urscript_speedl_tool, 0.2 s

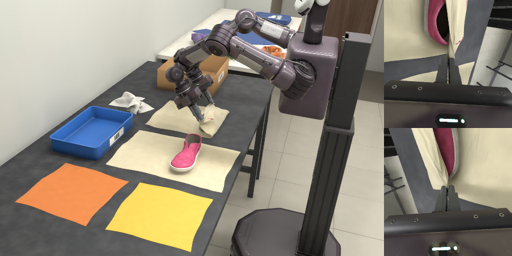R 133 796 1848, 54 82 -17, -78 57 25, 3. L 77 766 1607, 54 82 -17, 78 -57 -25, 2. Base. Camera 845, 3 45 89, 100 -6 0

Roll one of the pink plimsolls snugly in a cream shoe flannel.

speedl(in_tool([0.000, 0.011, -0.009, -0.02, 0.01, 0.00]), a=5) # right
rq_move(191) # right
speedl(in_tool([-0.001, -0.016, -0.007, 0.02, 0.01, 0.00]), a=5) # left
rq_move(192) # left
set_base([0.000, 0.000, 0.00])
